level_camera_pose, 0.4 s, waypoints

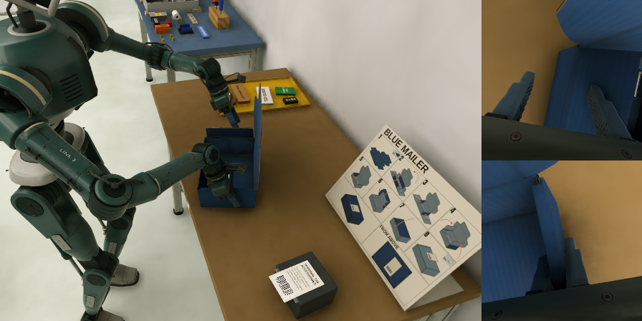R 27 881 820, 45 89 0, -2 1 -100, 9. L 20 785 1097, 46 86 -23, -3 -25 -97, 64. Base. Camera 1763, 3 66 75, 100 -4 0
R507720455545589500498501400009 L505696524546586477497475403064 B500500500

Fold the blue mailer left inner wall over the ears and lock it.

R507721455547588499498500400007 L506703514547588498497499400065
